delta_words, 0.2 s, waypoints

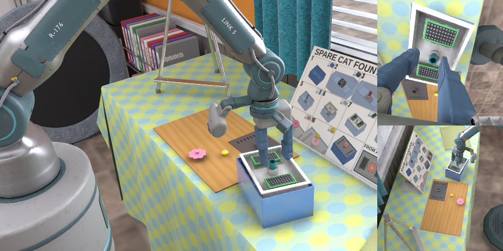R 121 589 839, 0 100 1, -98 0 -19, 44. Camera 726, -6 49 87, 99 13 0

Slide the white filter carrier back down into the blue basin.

R left 1 down 2
